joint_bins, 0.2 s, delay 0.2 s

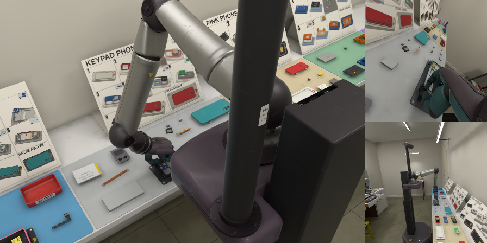R joints -3 79 28 102 95 -66 2, 406 57 24, 0 -4 -100, 3 -100 4, 0, tips 17 35 106, 19 55 108, 6 44 66, -10 41 59, -21 41 54. Torso joints 876. Base. Camera -321 424 904, 64 -40 -66, -55 -84 -2

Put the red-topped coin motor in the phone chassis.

128 128 128 128 128 128 128 0 128 126 129 127 131 129 128 128 127 128 128 127 128 128 128 128 128 128 128
